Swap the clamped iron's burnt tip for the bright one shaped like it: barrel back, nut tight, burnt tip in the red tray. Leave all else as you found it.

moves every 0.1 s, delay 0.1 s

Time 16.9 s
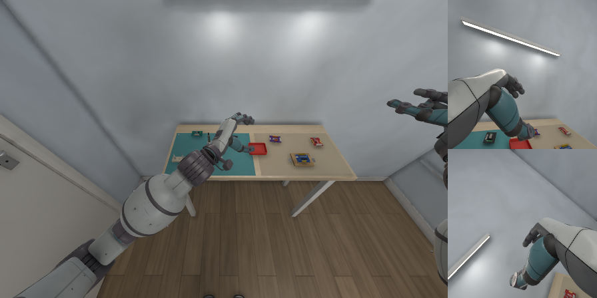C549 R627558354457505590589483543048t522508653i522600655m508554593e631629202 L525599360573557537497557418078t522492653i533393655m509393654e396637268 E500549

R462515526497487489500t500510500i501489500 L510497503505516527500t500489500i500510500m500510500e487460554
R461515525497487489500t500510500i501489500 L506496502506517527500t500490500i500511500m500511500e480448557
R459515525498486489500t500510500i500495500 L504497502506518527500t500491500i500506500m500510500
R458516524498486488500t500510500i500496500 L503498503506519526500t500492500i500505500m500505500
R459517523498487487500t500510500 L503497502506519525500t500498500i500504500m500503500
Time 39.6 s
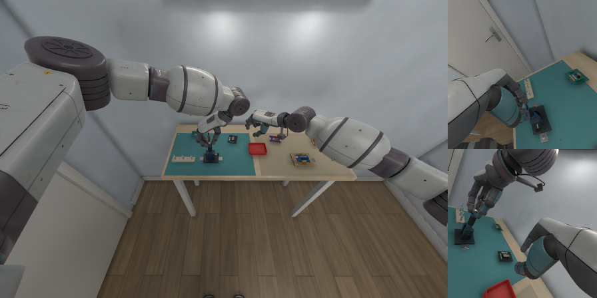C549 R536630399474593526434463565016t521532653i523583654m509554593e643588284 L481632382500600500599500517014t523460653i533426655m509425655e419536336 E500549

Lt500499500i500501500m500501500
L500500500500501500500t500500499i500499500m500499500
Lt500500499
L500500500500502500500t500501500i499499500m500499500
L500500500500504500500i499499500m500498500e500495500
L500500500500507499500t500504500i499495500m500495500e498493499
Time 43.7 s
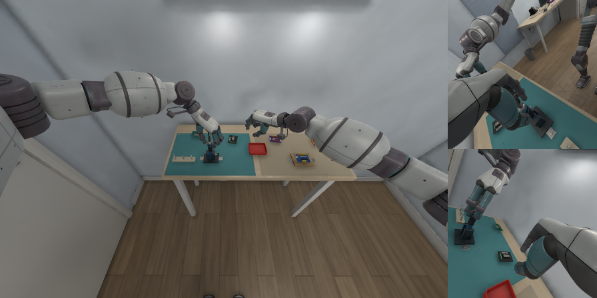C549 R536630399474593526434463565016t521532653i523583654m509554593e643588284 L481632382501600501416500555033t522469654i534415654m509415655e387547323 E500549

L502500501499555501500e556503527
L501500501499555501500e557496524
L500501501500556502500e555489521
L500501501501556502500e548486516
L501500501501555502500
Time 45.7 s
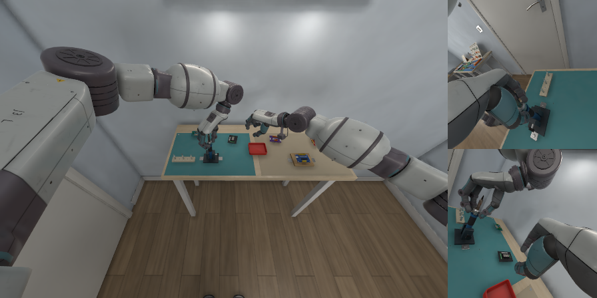C549 R536630399474593526434463565016t521532653i523583654m509554593e643588284 L481632382500600500570500572020t522463653i534423655m509422654e421540337 E500549

Lt500497500i500505500m500504500
Lt500497500i499500500m500499500
Lt500499500i499502500m500501500
Lt501494498i499504498m500503498
Lt501490497i499507498m500506498
Lt501489497
L500500500500490500500i499507498m499506498e500500500
L500500500500469500500
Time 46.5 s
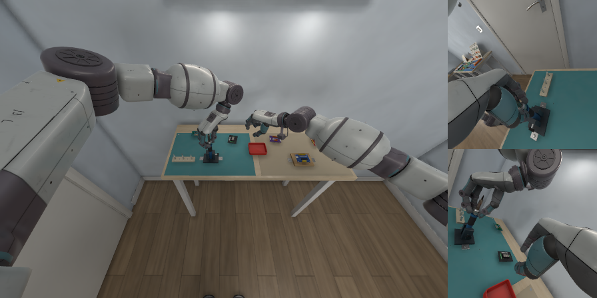C549 R536630399474593526434463565016t521532653i523583654m509554593e643588284 L481632382500600500568500573015t521460653i534425655m509425654e421540337 E500549

L500500500500453501500e487513497
L500500500500448500500
L500500500500447500500e469509491
L500500499500446499500
L501499499500446499500e455504484
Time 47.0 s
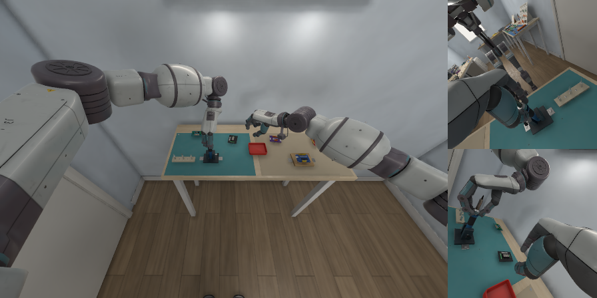C549 R536630399474593526434463565016t521532653i523583654m509554593e643588284 L481632382499600500486499599014t521460653i534426655m508426654e408546333 E500549

L501499499500447499500e451499481
L501500499500447499500
L501500499501447499500e448494474
L501499499501448499500e454485474
L501499499501452499500
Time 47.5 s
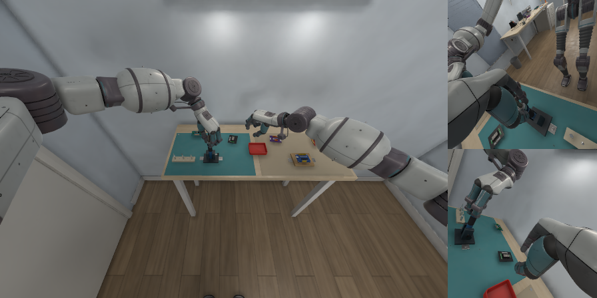C549 R536630399474593527434463565016t521532653i523583654m509554593e643588284 L481632383498600500409498541014t521461653i534427654m508426654e383542321 E500549

L502499499501456499500e472476481
L502500498501464499500
L502499499501471499500e493468493
L502500499501474500500t503487497i499503499m500503499
L503500499501475500500e516449503
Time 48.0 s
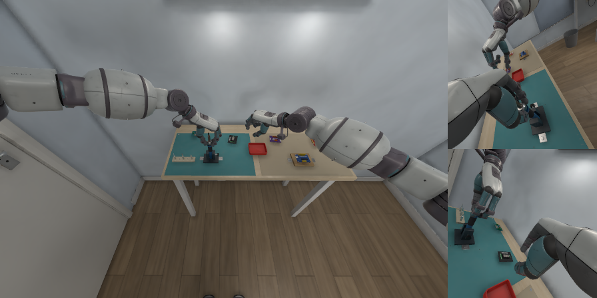C549 R536630399474593526434463565016t521532653i523583654m509554593e643588284 L481632383500600499404499471014t520462653i534428654m508427654e376526315 E500549

L503500498501481500500
L502500498500488500500
L502501499500492501500
Re500500501 L502501499500492501500e535460508
L501501498500492501500e530467506
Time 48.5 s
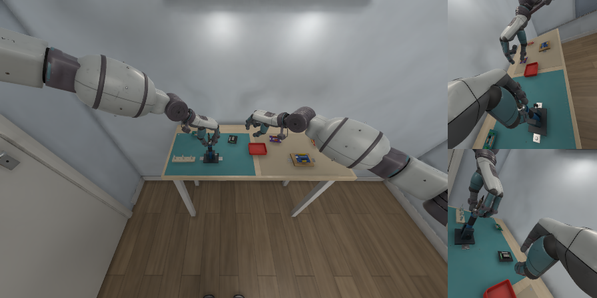C549 R536631399474593526434463565016t521532653i523583654m509554593e643588284 L481632383501600499416500446015t519462653i533428654m508426654e385510317 E500549

L501501499500492501500e514484502
L502501498500493501500
L502501499501493501500
L502501500501492501500
L501500500501492501500
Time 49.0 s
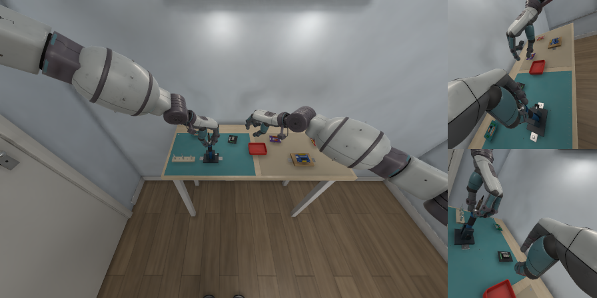C549 R536630399474593526434463565016t521532653i523583654m509554593e643588284 L481632382500600499426500433015t519461653i533428654m508425654e386507317 E500549

L501500500501492501500t505487496m500506497
L502500500501492501500
L502500500500487501500
L501500500500475501500e489527499
L501499501501465501500
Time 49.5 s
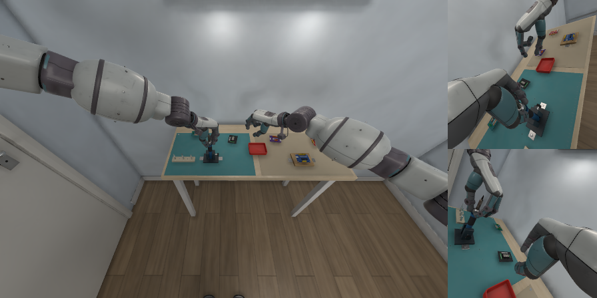C549 R536630399474593526434463565016t521532653i523583654m509554593e643588284 L481632382500600499439499421015t520461653i533428654m509425654e380515316 E500549

L501499501501457501500e506525509
L501500501501451501500e523517518
L502499501501448502500
L501499501501447503500e543511526
L501499501500447503500
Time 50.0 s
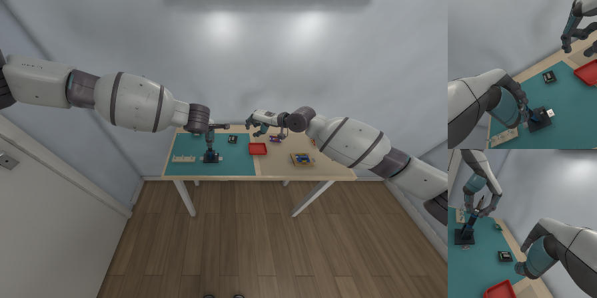C549 R536630399474593526434463565016t521532653i523583654m509554593e643588284 L481632382502600499527499404015t521460652i533427654m509424654e390529324 E500549

L501499501500447503500e547514523
L500499501499446503500e546516520
L500499501499446503500
L501500500499447503500e537520513
L501500500499447503500e540498512
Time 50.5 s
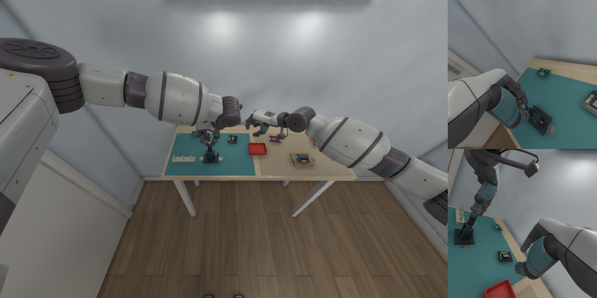C549 R536630399474593526434463565016t521532653i523583654m509554593e642588284 L481632383502600500596499471014t522460652i533427654m509424654e410539334 E500549

L500499500499461502500e533485509
L501499500499482502500t501489498
hold
hold
Lt501491497
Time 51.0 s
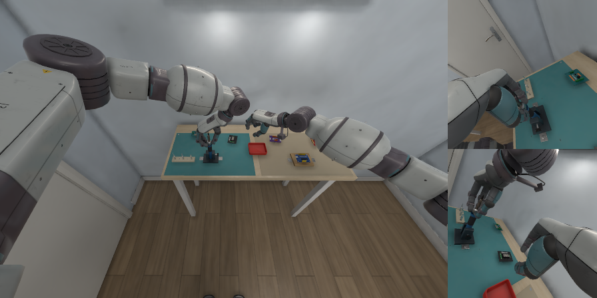C549 R536630399474593526434463565016t521532653i523583654m509554593e643588284 L481632383500600500598500517014t522459653i534426654m509424654e419535336 E500549

Lt500495499i500502500m500503499
L500499500500501500500t500499500i500499500m500499500
Lt500501500
L500500499500502500500m500499500
L500500499500503500500t500501500i500499500m500499500
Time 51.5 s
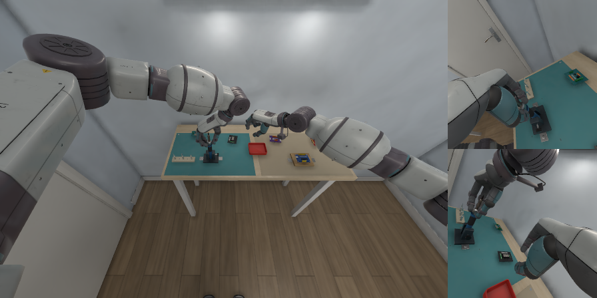C549 R536630399474593526434463565016t521532653i523583654m509554593e643588284 L481632383500600500599500516017t522461653i534424655m509423655e419535336 E500549

L500500500500505500500t500501500i500498500m500498500
L500500500500513500500t500506500i500494500m500495500
L500500500500522499500t500508500i500491500m500494500e492488497
L499500500500536499500t500505500i500494500
L499499500500549499500e476477491
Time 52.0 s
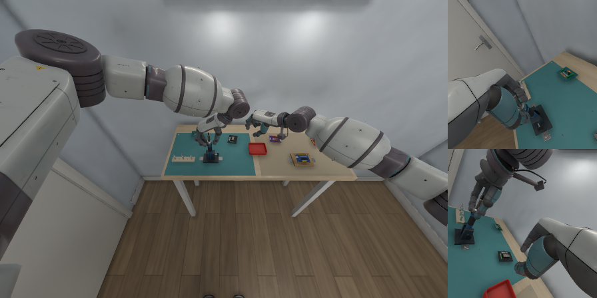C549 R536630399474593526434463565016t521532653i523583654m509554593e643588284 L481632382500600500600500496028t522466653i534418655m509418655e417533335 E500549

L500500498500554499500t500501500
L500499499501555499500e461478484
L500500499501555498500e458481481
L500500499500555498500
L500499499500555498500e453489475
